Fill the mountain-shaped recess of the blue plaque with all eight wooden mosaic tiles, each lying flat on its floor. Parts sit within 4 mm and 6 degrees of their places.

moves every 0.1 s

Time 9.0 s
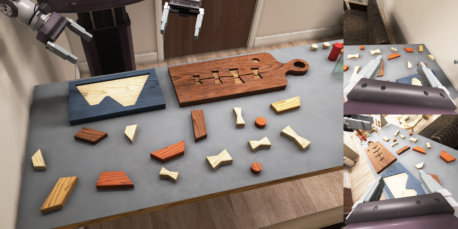C548 R427644446580558483471512405094e381542465 L503632448480547414402491517094e498539513

R500499501 L500499501
R503503499498498502500
R507508496496494505500
R510512493494490508500
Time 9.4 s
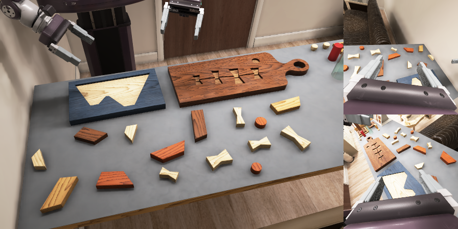C548 R429646445578561485476507403094e383542464 L503632448480547414402491517094e498539513

R512515491493488510500
R512516491493488511500
R512516491492488511500
R512515491492488511500
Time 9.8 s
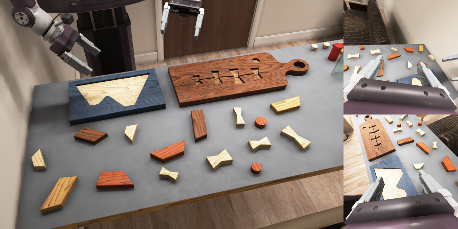C548 R435654441569572492495494400094e391545462 L503632448480547414402491517094e498539513

R511515491492488511500
R511515491492488511500
R511515491492487511494
R511515490492487511500
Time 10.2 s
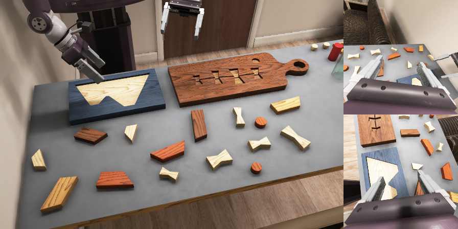C548 R441661437557582495517483403088e399548460 L503632448480547414402491517094e498539513

R511515490492488511494
R511514490491488511500
R511514490491488511495
R510514490492488511500
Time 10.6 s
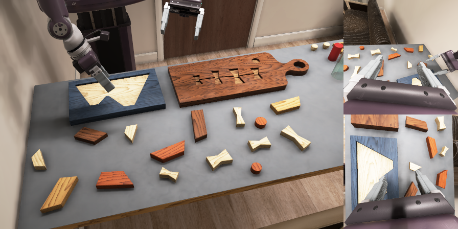C548 R446668432544590494538476411077e407551458 L503632448480547414402491517094e498539513

R510514490492488511494
R510514490492488510500
R510513490492488510495
R509512490492488511500
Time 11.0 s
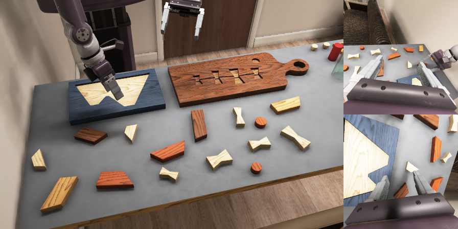C548 R450674428532594491556474421066e417556456 L503632448480547414402491517094e498539513

R509513490492488511496
R510513490492488510500
R509512490492488510497
R508510491493488510500
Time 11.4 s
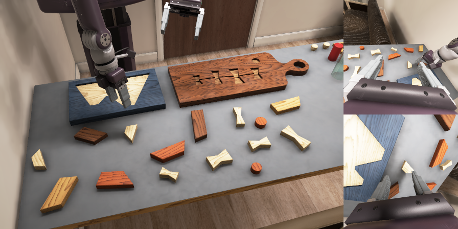C548 R455681423517597484575477438059e428560452 L503632448480547414402491517094e498539513

R507509492494490508500
R506509493494492507500
R505509492493491508500 L498499501
R506510492493489510500
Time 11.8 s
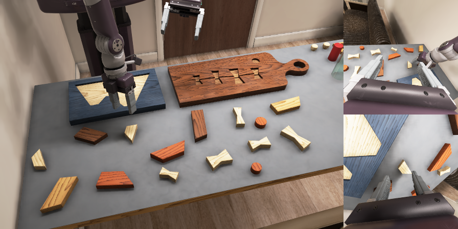C548 R458686419508597476586481453059e436564451 L503632448480547414402491517094e498539513

R506510491493488511500
R506510491493488511500
R505509491492488511500
R503509491492487511500
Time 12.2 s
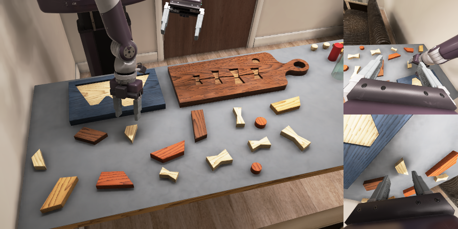C548 R461691415497594466596492471059e441571453 L503632448480547414402491517094e498539513

R501511491493488509500
R498515490494491507500
R498513492495495504500
hold
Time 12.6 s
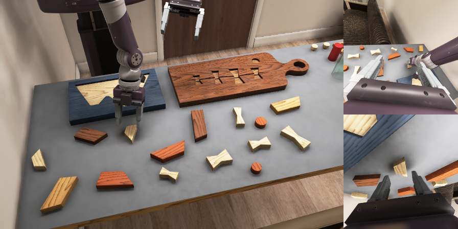C548 R461696412493591459598500483059e444580454 L503632448480547414402491517094e498539513

R499500500499499500500
hold
R499500501500500500500
hold
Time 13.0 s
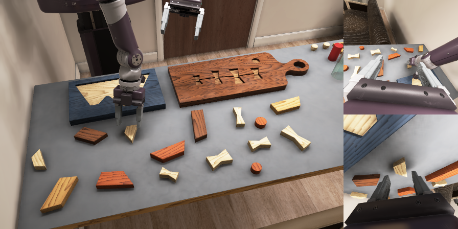C548 R461697412493590458599500483059e444580454 L503632448480547414402491517094e498539513

R499499500
hold
hold
hold
R498499501
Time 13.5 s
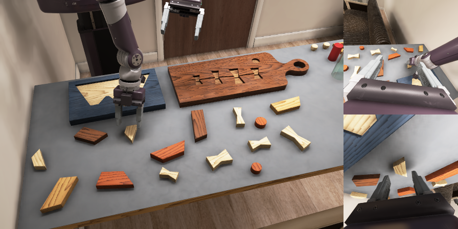C548 R461696412493590458599500483059e444580454 L503632448480547414402491517094e498539513

R498498501
R498498501
hold
hold
R499501501500500500495
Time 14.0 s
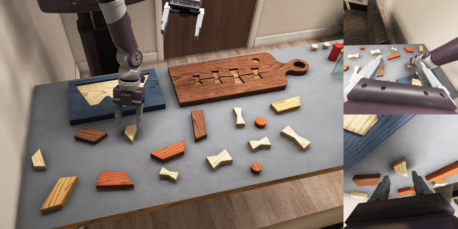C548 R460696412493590458599500483059e444580454 L503632448480547414402491517094e498539513

R499507499
R499513497500500500491
R499515496
R499513497500501499500
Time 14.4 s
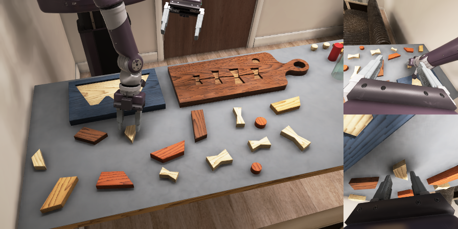C548 R460700411492590458599501483050e444585453 L503632448480547414402491517094e498539513

R499508498
R499502499
hold
R499499501500500500497
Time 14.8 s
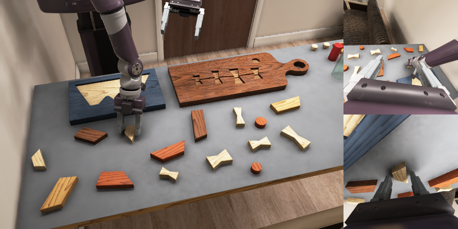C548 R460704410493591458598500482050e444587453 L503632448480547414402491517094e498539513

hold
R499499501500500500460
R499499501500499500460
R499499500500499500490
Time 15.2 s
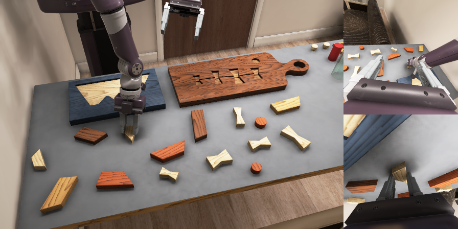C548 R461704410493591458599500483033e444587453 L503632448480547414402491517094e498539513

R498499500500500500490
R498499501500501499490
hold
R499499501500500500500
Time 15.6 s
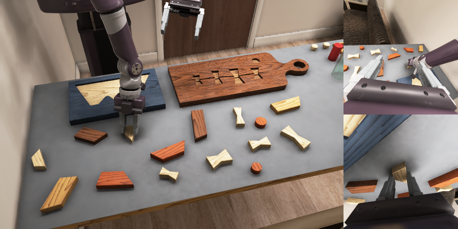C548 R460703410493591459598500483033e444587452 L503632448480547414402491517094e498539513

hold
hold
hold
hold
R499483500
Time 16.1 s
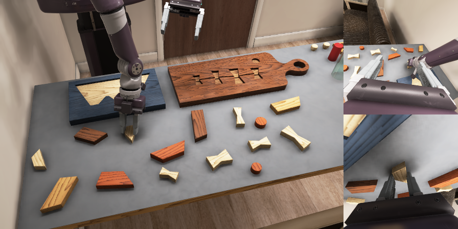C548 R460703410493591459598500483033e444587452 L503632448480547414402491517094e498539513

R498468501500499500500
R494469505500493500500
R491477509500486500500
R489485511500483500500
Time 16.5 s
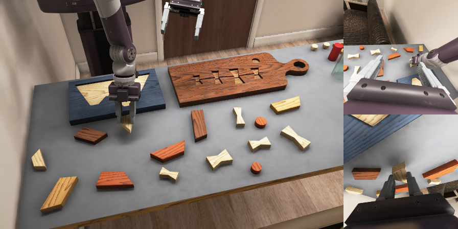C548 R459692411498591458600499494033e442574453 L503632448480547414402491517094e498539513

R488491511500483500500
R490493511500482500500
R490494512500482500500
R490495513501482500500
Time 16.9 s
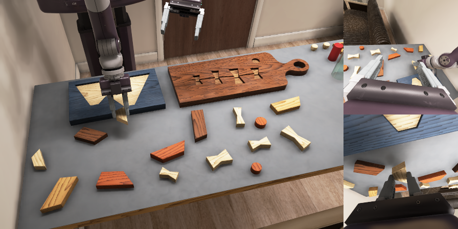C548 R454688416509590458598500521033e438568452 L503632448480547414402491517094e498539513

R490496512501482500500
R489497512500482500500
R490497512500482500500
R490497513500482500500
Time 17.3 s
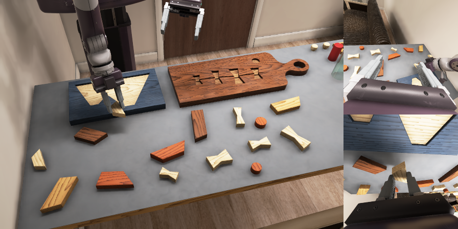C548 R450687422521591463587501550033e433566449 L503632448480547414402491517094e498539513

R490497513500482499500
R489498513500482499500
R489498513501482500500
R489499513501482500500
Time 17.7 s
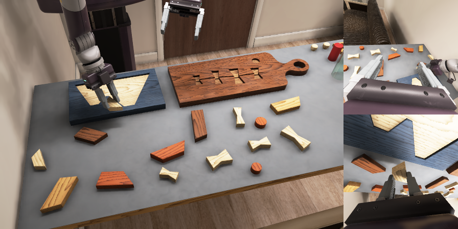C548 R445686427530591471570500572033e427565446 L503632448480547414402491517094e498539513

R489499513500483499500
R489499513500482499500
R489499513500482500500
R489499513500482500500
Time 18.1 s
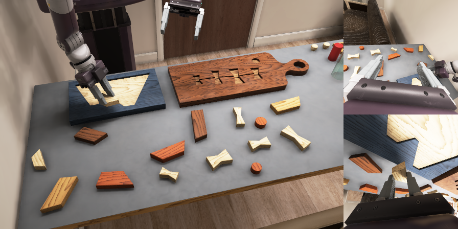C548 R440686433537591480548500588033e421565442 L503632448480547414402491517094e498539513

R489500513500483500500
R489501514500483500500
R488501514500482500500
R488501513500482500500
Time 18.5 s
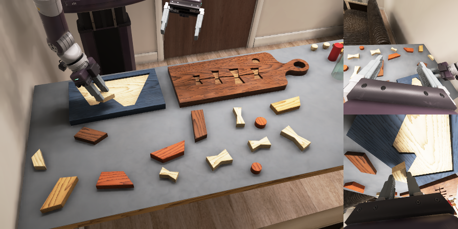C548 R436687438541591489525500597033e414565438 L503632448480547414402491517094e498539513

R488502513500482500500
R488503514501482500500
R488504514501483500500
R489506512500483500500
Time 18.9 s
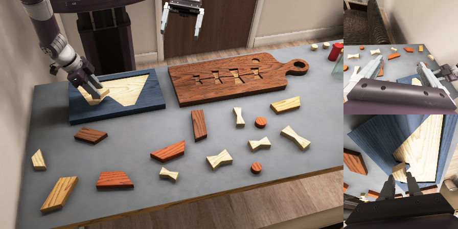C548 R430689444542591502495500600033e408567435 L503632448480547414402491517094e498539513

R489507512500484500500
R491509510500487500500
R493511508500491500500
R496507505500495500500
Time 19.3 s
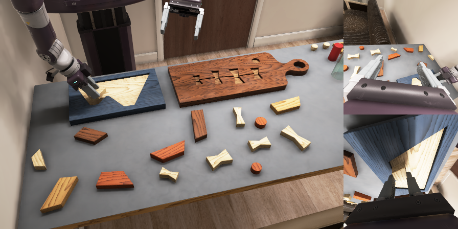C548 R427693447541591510477500597033e405572433 L503632448480547414402491517094e498539513

R499502502
R500500501
hold
Re500501494
Re500501494
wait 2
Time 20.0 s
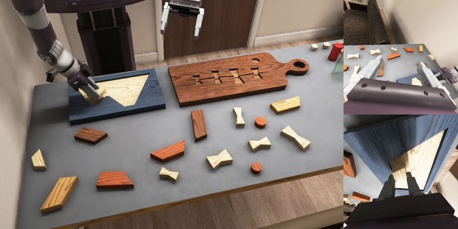C548 R427693447541591510477500597033e405572433 L503632448480547414402491517094e498539513

R497504499499501500500
R495508497
R496509498
R498508499
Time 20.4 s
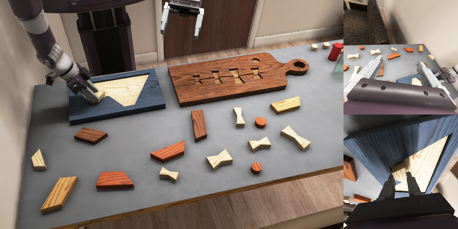C548 R426696446541591509477500597033e404576432 L503632448480547414402491517094e498539513

R499506498
R500503497
R500501498
R500500500500500500510
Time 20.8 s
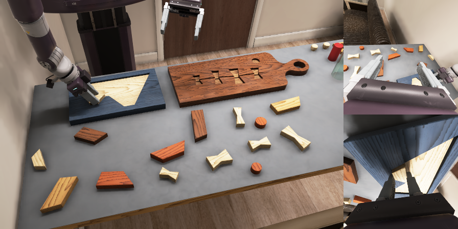C548 R426699445541591509477500597036e404578431 L503632448480547414402491517094e498539513

R500500501500500500507
hold
hold
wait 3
R499486500499502500500
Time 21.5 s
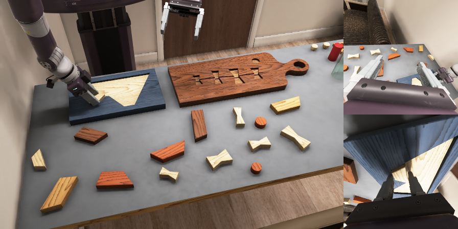C548 R426699445541591509477500597040e404578431 L503632448480547414402491517094e498539513

R498475498499505501500
R497480495499510502500
R497490492499515502500
R496496491499517502500
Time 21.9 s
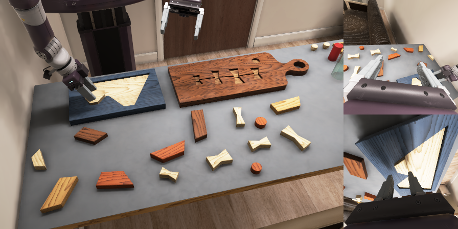C548 R425691443540592503489502599040e404569434 L503632448480547414402491517094e498539513

R495497491499518503500
R495497491499518504500
R495497490499518504500
R495498490500517503500
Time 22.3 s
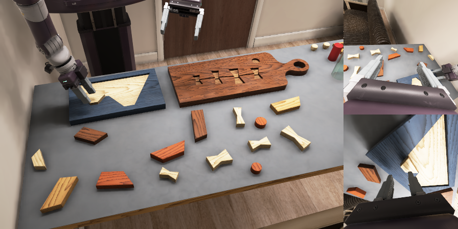C548 R423690438534594490520503598040e406568435 L503632448480547414402491517094e498539513

R495498489500517503500
R494498488500518503500
R493498488500518504504
R493499488500517504500
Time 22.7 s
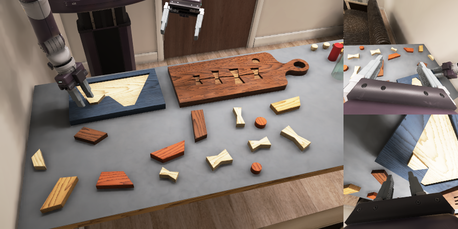C548 R421690433526595482545504589044e408566436 L503632448480547414402491517094e498539513

R493499487501518503505
R492499484501518503500
R491499483501517504509
R489499480501517504500
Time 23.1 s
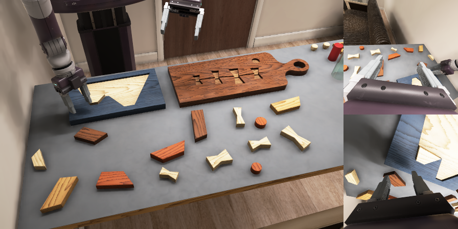C548 R417690426516596478567506574058e408565437 L503632448480547414402491517094e498539513

R488499476501518503517
R485500469501517503500
R482502463502516503515
R480503457501512502500
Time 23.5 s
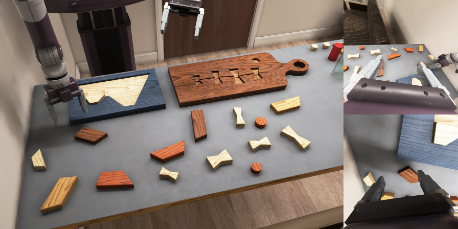C548 R411690412506597478584507554090e405565435 L503632448480547414402491517094e498539513

R479503456500507501500
R480504460500504501500
R483505466
R483507470
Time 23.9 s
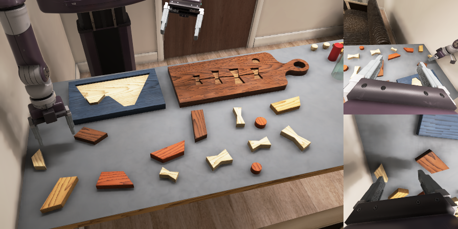C548 R404692394504598479588507548090e397571431 L503632448480547414402491517094e498539513

R481512476
R482515482
R488510491
R495503498
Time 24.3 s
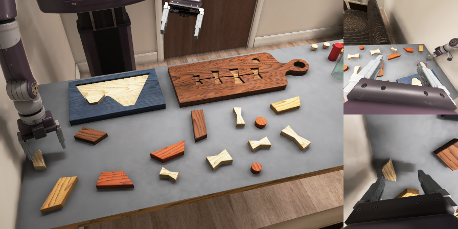C548 R397698386504598479588507548090e392578428 L503632448480547414402491517094e498539513

hold
hold
hold
hold
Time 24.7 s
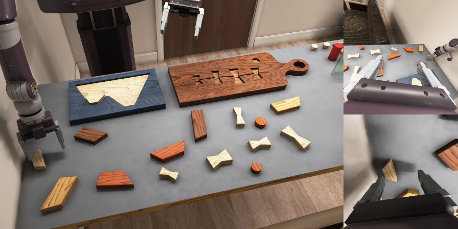C548 R397698386503598478587508548090e392578428 L503632448480547414402491517094e498539513

hold
hold
R500499501
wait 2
R497505498
R494511495
R495513495
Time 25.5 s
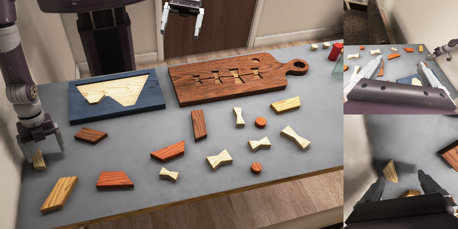C548 R396700384503598478587508548090e391581427 L503632448480547414402491517094e498539513

R498512497499500500497
R500508499
R500504500500500500477
R501501502501500499500
